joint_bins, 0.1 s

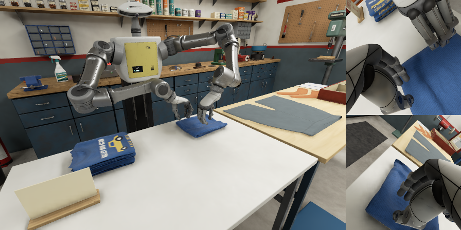R joints 53 37 -65 119 66 -52 -5, 504 53 72, 0 14 -99, 0 99 14, 28, tips 15 29 134, 24 73 135, 6 73 136, -12 74 131. L joints 93 50 -120 84 -33 36 104, 624 126 82, 0 17 -99, 0 99 17, 26, tips 15 -30 134, 25 -72 135, 7 -73 135, -11 -74 132. Torso joints 718. Base. Camera 1194 -411 450, -79 46 -41, 51 86 -3

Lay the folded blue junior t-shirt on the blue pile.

124 130 128 132 125 130 129 71 128 128 128 128 128 128 128 128 128 128 128 128 129 122 128 127 129 126 132 70 128 128 128 128 128 128 128 128 128 128 128 128 128 128 128 128
